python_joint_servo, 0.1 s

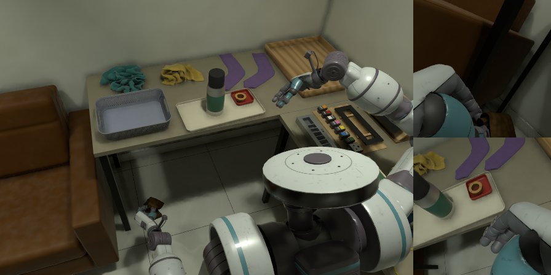R joints 120 66 -60 116 98 -80 96, 675 -203 1056, -15 75 -64, 78 -31 -54, 91, tips 21 2 153, 30 114 155, 6 114 155. L joints 22 17 4 99 -13 -24 101, 688 383 461, 74 -39 -55, -48 -88 -3, 0, tips 24 -53 153, 23 -81 154, 9 -56 79. Torso joints 275. Base. Camera -178 373 1890, 65 -21 -73, -28 -96 2
right.servo_j([2.093, 1.159, -1.048, 2.026, 1.712, -1.391, 1.668])
right.gripper.move(0.091)
right.move_thumb(0.021, 0.002, 0.153)
right.move_index(0.030, 0.114, 0.155)
right.move_middle(0.006, 0.114, 0.155)
left.servo_j([0.383, 0.295, 0.070, 1.728, -0.227, -0.411, 1.761])
left.gripper.move(0.000)
left.move_thumb(0.024, -0.053, 0.153)
left.move_index(0.023, -0.081, 0.154)
left.move_middle(0.009, -0.056, 0.079)
torso.move(0.275)
base.move(0.000, 0.000, 0.000)

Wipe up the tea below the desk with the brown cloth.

right.move_thumb(0.021, 0.003, 0.153)
left.servo_j([0.393, 0.298, 0.057, 1.603, -0.218, -0.306, 1.742])
left.move_thumb(0.028, -0.096, 0.127)
left.move_index(0.031, -0.040, 0.135)
left.move_middle(0.009, -0.055, 0.079)
